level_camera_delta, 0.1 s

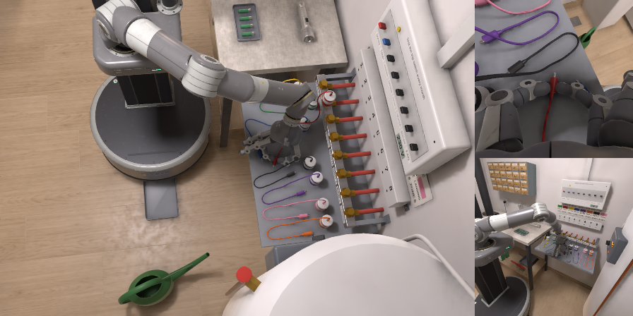R 235 1590 515, -22 80 -56, -95 -5 30, 9, tips 0 -19 157, 30 124 157, 0 13 160, -30 126 156. Base. Camera 1597, 6 95 31, 100 -6 0

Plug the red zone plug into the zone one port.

R498505500500500500491t500515491i500493506m500474481r500493506
